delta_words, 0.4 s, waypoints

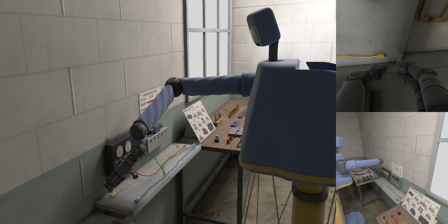R -326 758 1470, -59 80 11, -42 -19 -89, 21, tips 0 -22 177, 15 21 178, -15 21 178. Base. Camera 841, -1 24 97, 100 4 0

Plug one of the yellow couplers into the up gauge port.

R left 34 down 23 away 14 tipleft 1 open 1t500499500i500500500m500500500 B500500500
